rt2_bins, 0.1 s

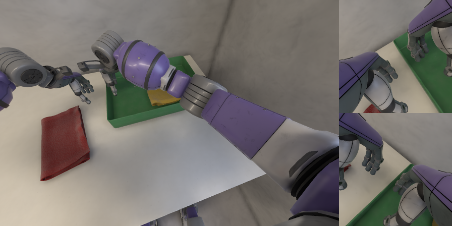R 592 151 108, -13 10 -99, 92 39 -8, 56, tips 15 11 125, 21 82 125, 4 82 125, -12 83 122. L 570 245 108, -8 -14 -99, -99 -6 9, 56, tips 15 -11 125, 21 -83 126, 4 -82 126, -13 -83 121. Base. Head -12 56. Camera 161 -16 485, 55 -12 -83, -21 -98 0

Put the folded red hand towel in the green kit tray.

0 128 128 128 128 128 128 106 128 128 128 128 128 128 128 128 128 128 128 128 128 128 128 128 128 128 107 128 128 128 128 128 128 128 128 128 128 128 128 129 139 129 128 128
